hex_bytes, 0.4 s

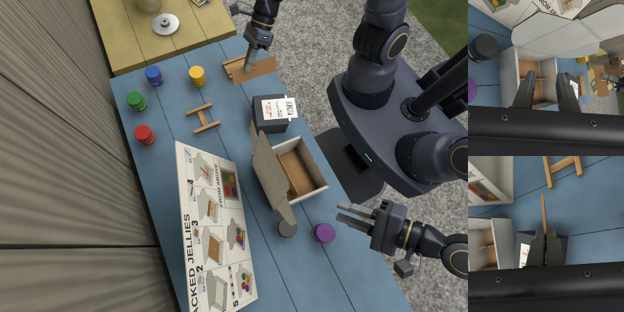R 34 682 531, -29 78 -56, -25 50 83, 2. L 252 632 78, -77 48 42, -9 -73 67, 27. Base. Camera 861, -1 94 33, 100 1 0

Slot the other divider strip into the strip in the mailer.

7953AB8BEABC7AFA46FFE80C8F47F781086B490C21800800800
